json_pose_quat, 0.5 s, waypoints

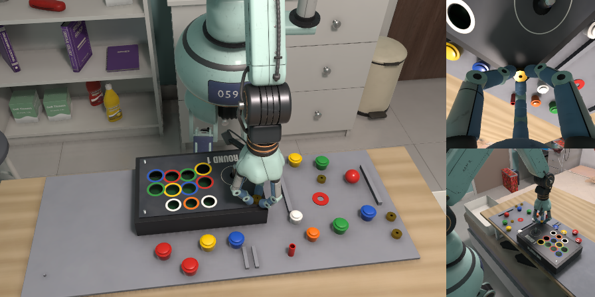R 470 20 857, 1 0 -100, -23 97 0, 15, tips 0 -16 146, 13 7 146, -13 8 146. Base. Camera 1059 -87 1583, -71 4 -70, 5 100 1
{"arm": {"position": [0.470, 0.020, 0.857], "rotation": [0.003, -0.116, 0.993, -0.002], "gripper": 0.015, "thumb": [0.000, -0.016, 0.146], "index": [0.013, 0.007, 0.146], "middle": [-0.013, 0.008, 0.146]}, "base": [0.000, 0.000, 0.000]}

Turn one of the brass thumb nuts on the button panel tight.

{"arm": {"position": [0.471, 0.019, 0.858], "rotation": [0.003, 0.423, 0.906, 0.000], "gripper": 0.000, "thumb": [0.000, -0.006, 0.141], "index": [0.000, 0.000, 0.138], "middle": [0.000, 0.000, 0.139]}}
